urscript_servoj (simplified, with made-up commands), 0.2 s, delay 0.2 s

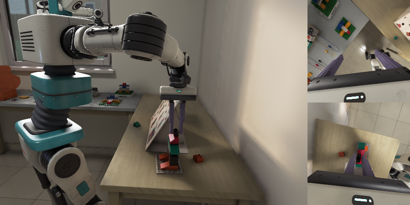R joints 77 99 -89 124 -98 85 -20, 273 -463 150, -9 -9 -99, -72 70 0, 24. L joints -27 132 36 95 127 -89 27, 436 339 396, 0 0 -100, 0 -100 0, 128. Torso joints 386. Base. Camera -270 -864 445, 69 67 -27, 70 -72 3
right: servoj([1.3432, 1.7279, -1.5613, 2.1668, -1.7030, 1.4901, -0.3442])
right: rq_move(208)
left: servoj([-0.4628, 2.3115, 0.6328, 1.6500, 2.2196, -1.5531, 0.4739])
left: rq_move(0)
set_torso([0.386])
set_base([0.000, 0.000, 0.0000])

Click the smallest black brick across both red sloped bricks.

right: servoj([1.4914, 1.9238, -1.5637, 2.2843, -1.6281, 1.5812, -0.5535])
right: rq_move(128)
left: servoj([-0.4624, 2.3115, 0.6288, 1.6526, 2.2198, -1.5489, 0.4735])
set_torso([0.387])
set_base([0.000, 0.000, -0.0001])
